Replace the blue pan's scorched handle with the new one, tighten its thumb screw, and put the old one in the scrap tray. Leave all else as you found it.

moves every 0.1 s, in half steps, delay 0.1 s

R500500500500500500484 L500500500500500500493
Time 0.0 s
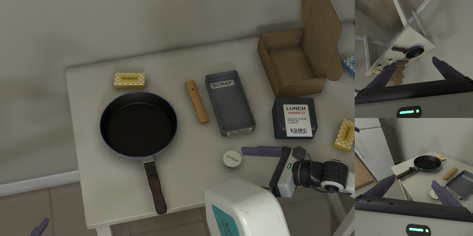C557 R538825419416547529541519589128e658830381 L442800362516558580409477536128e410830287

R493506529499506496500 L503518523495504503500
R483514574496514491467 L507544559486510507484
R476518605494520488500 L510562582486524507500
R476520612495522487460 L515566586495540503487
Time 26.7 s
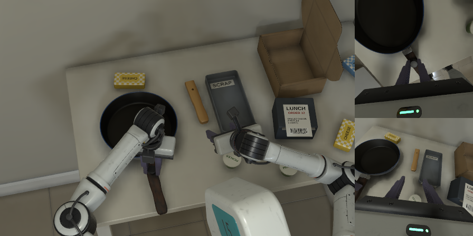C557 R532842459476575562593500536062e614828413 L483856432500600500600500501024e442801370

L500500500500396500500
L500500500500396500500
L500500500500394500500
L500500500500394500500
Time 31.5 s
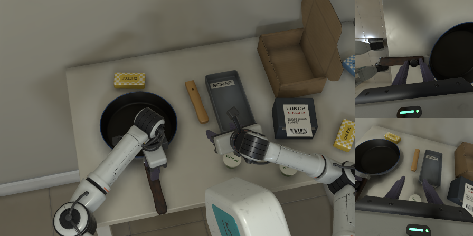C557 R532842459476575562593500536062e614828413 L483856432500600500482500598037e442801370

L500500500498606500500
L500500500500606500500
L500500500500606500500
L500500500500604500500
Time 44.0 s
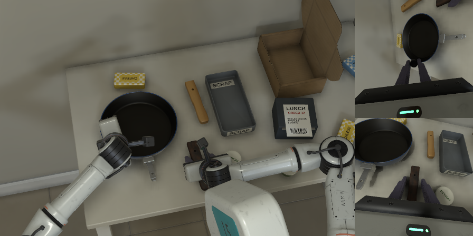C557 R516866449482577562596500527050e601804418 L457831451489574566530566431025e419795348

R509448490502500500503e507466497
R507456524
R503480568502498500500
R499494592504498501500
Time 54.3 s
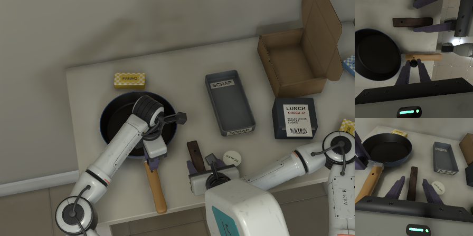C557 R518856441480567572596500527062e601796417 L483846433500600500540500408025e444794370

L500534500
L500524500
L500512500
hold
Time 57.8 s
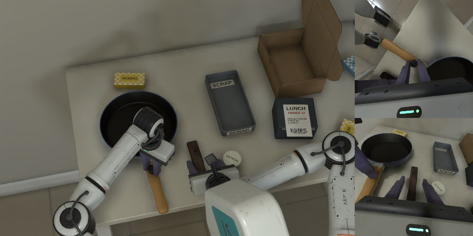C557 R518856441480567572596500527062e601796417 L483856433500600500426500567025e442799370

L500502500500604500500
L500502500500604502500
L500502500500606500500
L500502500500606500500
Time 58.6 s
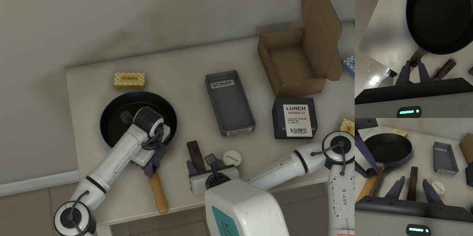C557 R518856441480567572596500527062e601796417 L483856432500600500569500572025e442800370

L500502500500604500500
L500502500500604500500
L500502500500598500512
L500502500500562500500
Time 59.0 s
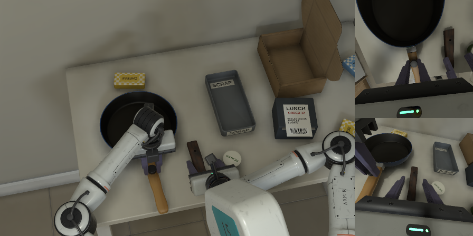C557 R518856441480567572596500527062e601796417 L483856432500600500600500504025e442800370

L500502500500522500500
hold
hold
hold
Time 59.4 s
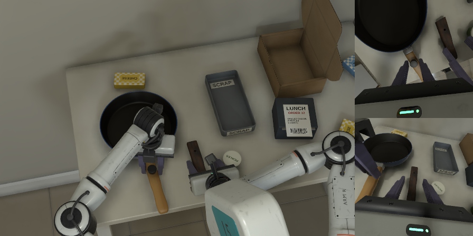C557 R518856441480567572596500527062e601796417 L483856432500600500600500494037e442800370

L500500502500492500500
L500500502500456500500
L500500500500416500500
L500500500502398500500
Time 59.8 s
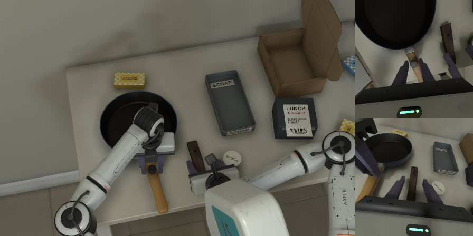C557 R518856441480567572596500527062e601796417 L483856433500600500596500526037e442800370

L500500500502396500500
L500500500500394500500
L500500500500394500500
L500500500500394500500
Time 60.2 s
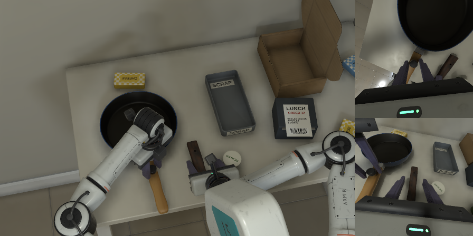C557 R518856441480567572596500527062e601796417 L483856433500600500549500587037e442800370

L500500500500396500500
L500500500500396498500
L500500500500394498500
L500500500500394500500
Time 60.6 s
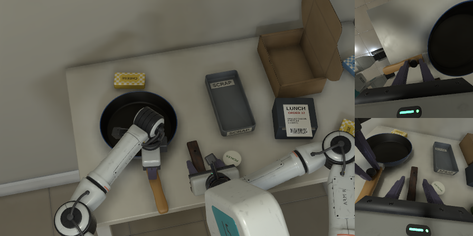C557 R518856441480567572596500527062e601796417 L483856433500600500472500596037e442800370

L500500500500394500500e500492500
L500500500500394500500
L500498500500396500500
L500500500500396500500
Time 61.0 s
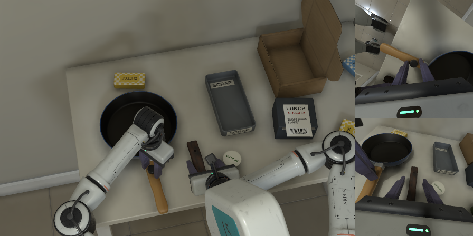C557 R518856441480567572596500527062e601795417 L483856433500600500412500547037e442799370

L500500500500394500500
L500500500500394500500
L500500500500394500500
L500500500500394500500
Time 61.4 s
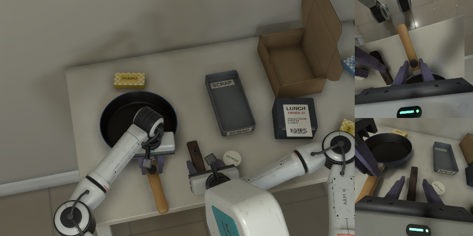C557 R518856441480567572596500527062e601795417 L483856433500600500405500469037e442799370

L500500500500396500500
L500500500500396502500
L500500500500394502500
L500500500500394500500
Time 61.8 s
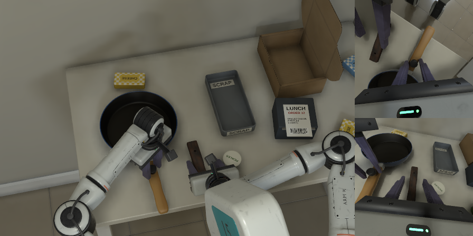C557 R518856441480567572596500527062e601795417 L483856433500600500456500410037e442799370

L500500500500396500500
L500500500500394500500
L500500500500402500500
L500500500500440500500
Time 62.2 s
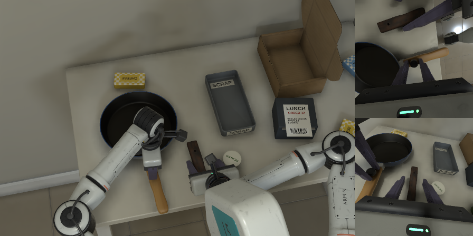C557 R518856441480567572596500527062e601795417 L483856433500600500531500405037e442798370

L500500500500478500500
hold
L500500500500500500463
hold
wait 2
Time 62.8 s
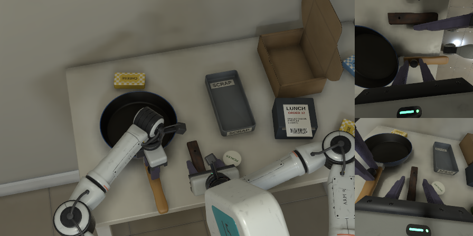C557 R518856441480567572596500527062e601795417 L483856433500600500540500408037e442798370

hold
hold
hold
hold
L500500500500544500500
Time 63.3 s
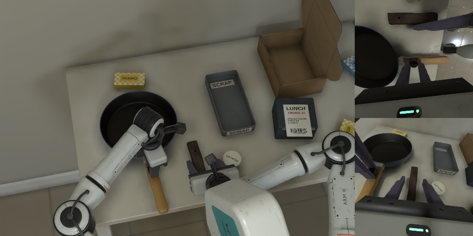C557 R518856441480567572596500527062e601795417 L483856433500600500540500408024e442798370

L500500500500590500500
L500500500500606500500
L500500500500604500500
L500500500500604500500
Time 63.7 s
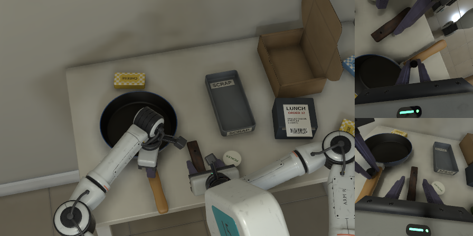C557 R518856441480567572596500527062e601795417 L483856432500600500469500405024e442799370

L500500500500606500500
L500500500500606500500
L500500500500606500500
L500500500500606500500
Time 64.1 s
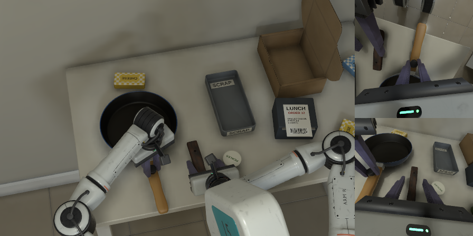C557 R518856441480567572596500527062e601795417 L483856432500600500410500456024e442799370

L500500500500606500500
L500500500500606500500
L500500500500604500500
L500500500500604500500
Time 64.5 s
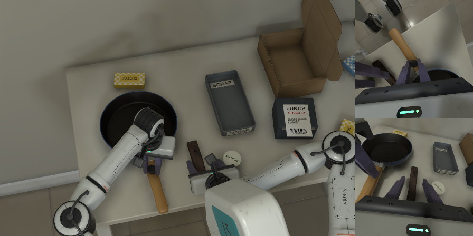C557 R518856441480567572596500527062e601795417 L483856432500600500406500533024e442800370

L500500500500606500500
L500500500500606500500
L500500500500606500500
L500500500500606500500
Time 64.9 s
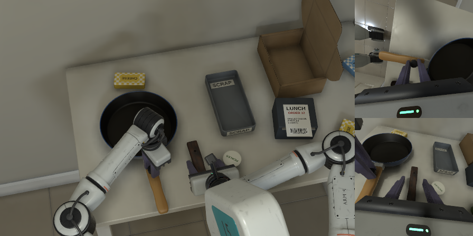C557 R518856441480567572596500527062e601795417 L483856432500600500458500591024e442800370

L500500500500606500500
L500500500500606500500
L500500500500604500500
L500500500500604500500
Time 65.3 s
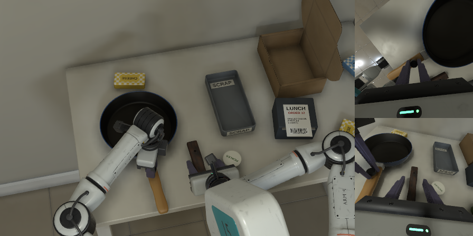C557 R518856441480567572596500527062e601795417 L483856433500600500535500594024e442800370

L500500500500606500500
L500500500500606500500
L500500500500606500500
L500500500500606500500
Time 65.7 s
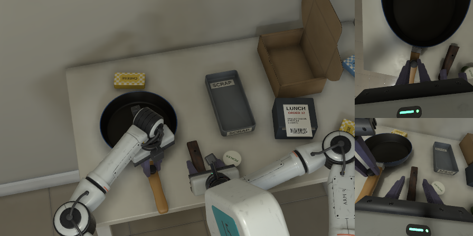C557 R518856441480567572596500527062e601795417 L483856433500600500592500540024e442800370

L500500500500598500513
L500500500500560500500
L500500500500522500500
hold
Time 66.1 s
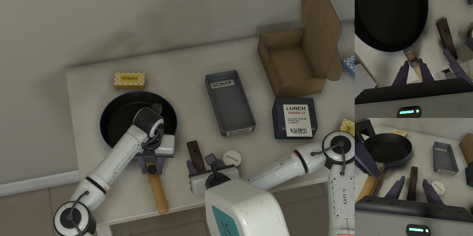C557 R518856441480567572596500527062e601795417 L483856433500600500600500494037e442800370

L500500500500492500500
L500500500500454500500
L500500500500416500500
L500500500500398500500
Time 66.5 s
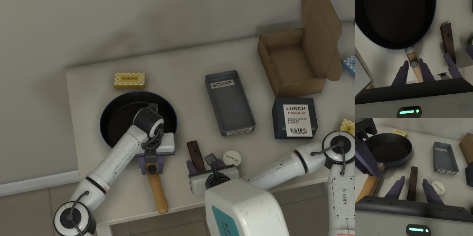C557 R518856441480567572596500527062e601795417 L483856433500600500597500526037e442800370

L500498500500394500500
L500498500500394500500
L500500500500396500500
L500502500500396500500
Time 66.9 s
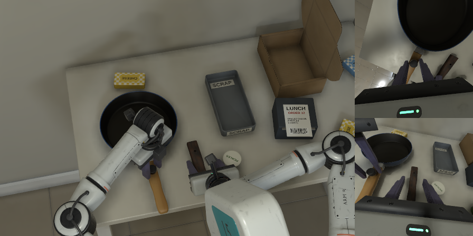C557 R518856441480567572596500527062e601795417 L483856433500600500549500587037e442800370

L500500500500394500500
L500500500500394500500
L500500500500394500500
L500500500500394500500
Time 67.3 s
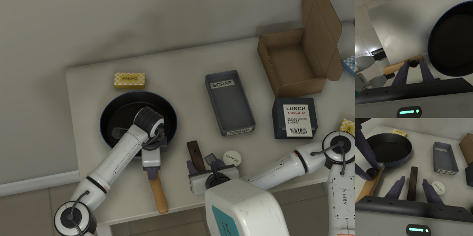C557 R518856441480567572596500527062e601795417 L483856433500600500471500596037e442800370

L500500500500396500500
L500500500500396500500
L500500500500394500500
L500500500502394500500e497494497
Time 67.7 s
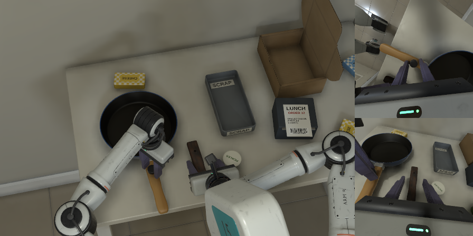C557 R518856441480567572596500527062e601795417 L483856433500600500411500547037e442800370

L500500500502396500500
L500500500500396500500
L500500500500394500500
L502500500500394500500
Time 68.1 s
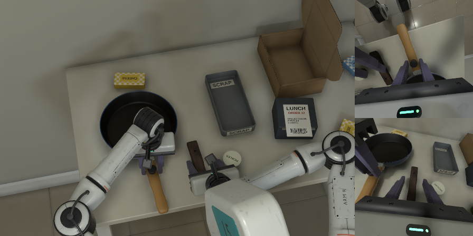C557 R518856441480567572596500527062e601795417 L483856433500600500405500469037e442799370

L500500500500394500500
L500500500500394500500
L500500500500394500500
L500500500500396500500
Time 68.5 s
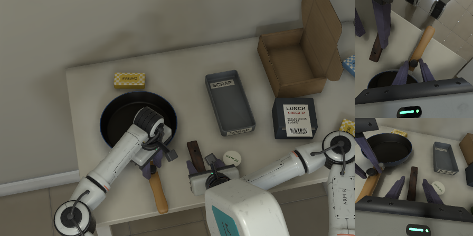C557 R518856441480567572596500527062e601795417 L483856433500600500456500410037e442799370

L500500500500396500500
L500500500500394500500
L500500500500402500500
L500500500500440500500
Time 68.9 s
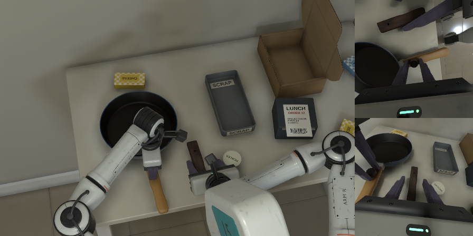C557 R518856441480567572596500527062e601795417 L483856433500600500531500405037e442799370

L500500500500478500500
hold
L500498500500500500463
hold
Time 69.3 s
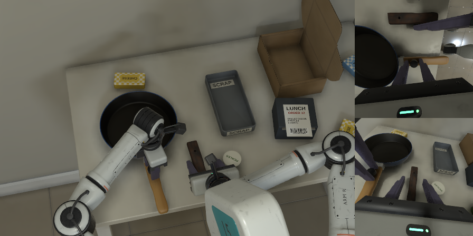C557 R518856441480567572596500527062e601795417 L483856433500600500540500408037e442799370

L500500500
hold
hold
hold
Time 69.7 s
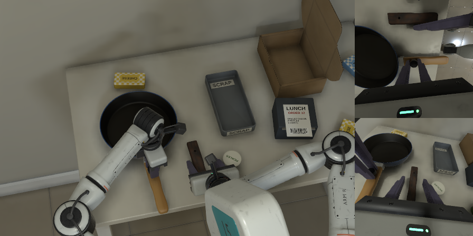C557 R518856441480567572596500527062e601795417 L483856433500600500540500408025e442799370

hold
hold
L500500500500544500500
L500500500500590500500
L500500500500604500500
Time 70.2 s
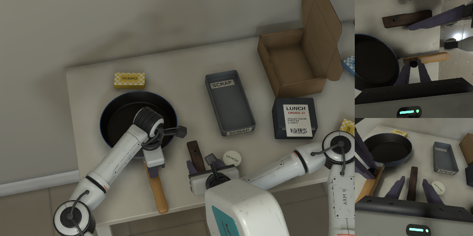C557 R518856441480567572596500527062e601795417 L483856433500600500508500400025e442799370

L500500500500604500500
L500500500500606500500
L500500500500606500500
L500500500500606500500
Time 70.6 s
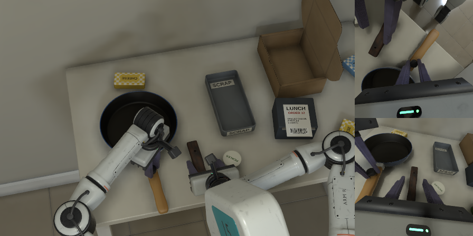C557 R518856441480567572596500527062e601795417 L483856432500600500435500424025e442799370

L500500500500606500500
L500500500500606500500
L500500500500606500500
L500500500500606500500
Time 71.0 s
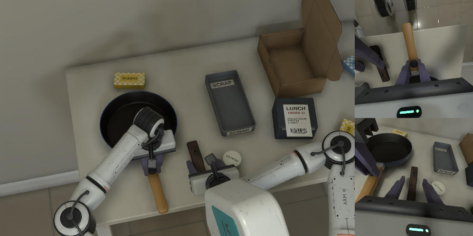C557 R518856441480567572596500527062e601795417 L483856432500600500400500494025e442800370

L500500500500604500500
L500500500500604500500
L500500500500606500500
L500500500500606500500
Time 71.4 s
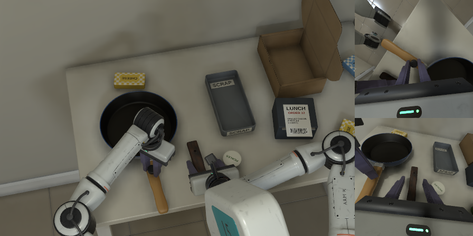C557 R518856441480567572596500527062e601795417 L483856432500600500426500567025e442800370

L500500500500606500500
L502500500500606500500
L502500500500606500500
L502500500500606500500
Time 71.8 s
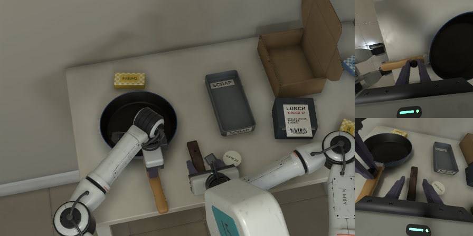C557 R518856441480567572596500527062e601795417 L483856433500600500496500600025e442800370

L500500500500604500500
L500500500500604500500
L500500500500606500500
L500500500500606500500
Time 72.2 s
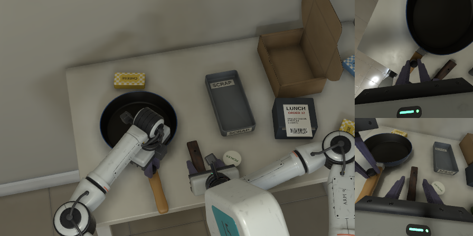C557 R518856441480567572596500527062e601795417 L483856433500600501569500573025e442800370

L500500500500606500500
L500500500500606500500
L500500500500598502512
L500500500500560502500
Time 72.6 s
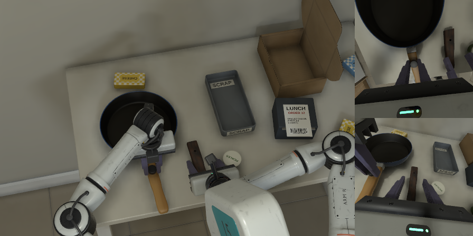C557 R518856441480567572596500527062e601795417 L483856433500600500600500503025e442801370

L500500500500522500500
hold
hold
hold
L500500500500492502500
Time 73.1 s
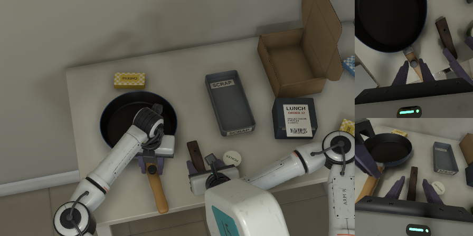C557 R518856441480567572596500527062e601795417 L483856433500600500600500494037e442801370

L500500500500456502500
L500500500500416500500
L500500500500398500500
L500500500500394500500
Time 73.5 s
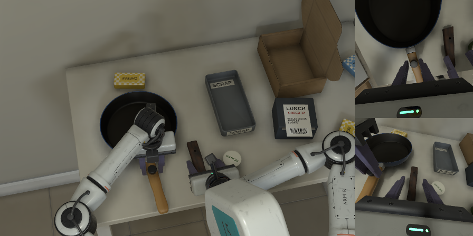C557 R518856441480567572596500527062e601795417 L483856433500600500594500535037e442800370

L500500500500394500500
L500500498500394500500
L500500498500396500500
L500500500502396500500
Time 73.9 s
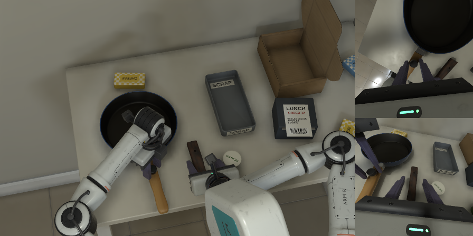C557 R518856441480567572596500527062e601795417 L483856432500600500540500592037e442800370

L500500502502394500500
L500500500500394498500
L500500500500394498500
L500500500500394500500
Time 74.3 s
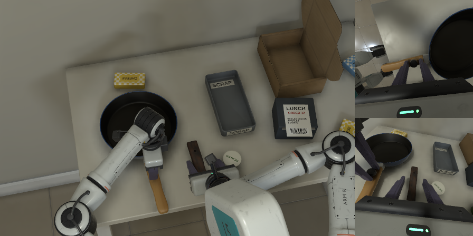C557 R518856441480567572596500527062e601795417 L483856433500600500462500593037e442800370

L500500500500396500500e500494500
L500500500500396500500
L500500500500394500500
L500500500500394500500
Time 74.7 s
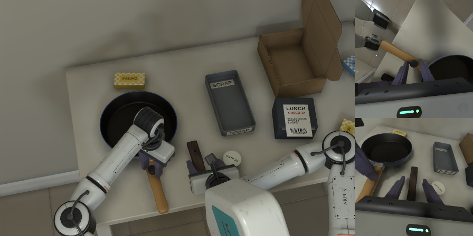C557 R518856441480567572596500527062e601795417 L483856433500600500407500538037e442800370

L500500500500394500500
L500500500500394500500
L500500500500396500500
L500500500500396500500
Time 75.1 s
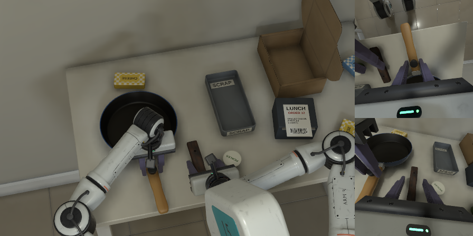C557 R518856441480567572596500527062e601795417 L483856433500600500408500460037e442800370

L500500500500394500500
L500500500500394502500
L500500500500394502500
L500500500500396500500
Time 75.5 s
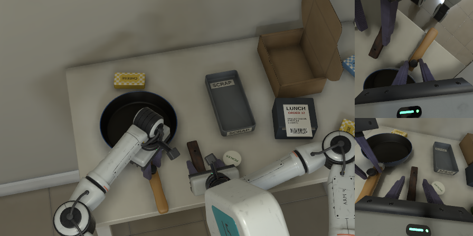C557 R518856441480567572596500527062e601795417 L483856433500600500465500406037e442799370

L500500500500396500500
L500500500500402500500
L500500500500438500500
L500500500500478500500
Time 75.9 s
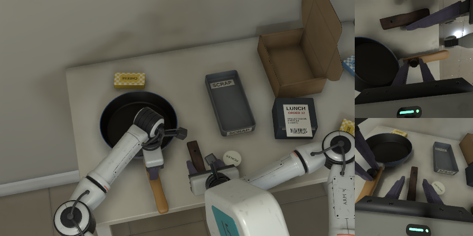C557 R518856441480567572596500527062e601795417 L483856433500600500536500407037e442799370

hold
L500500500500500500463
hold
hold
hold
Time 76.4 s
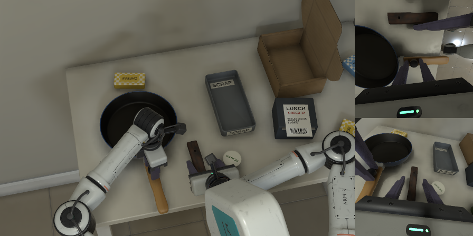C557 R518856441480567572596500527062e601795417 L483856433500600500540500408035e442799370

hold
hold
hold
hold
L500500500500544500500
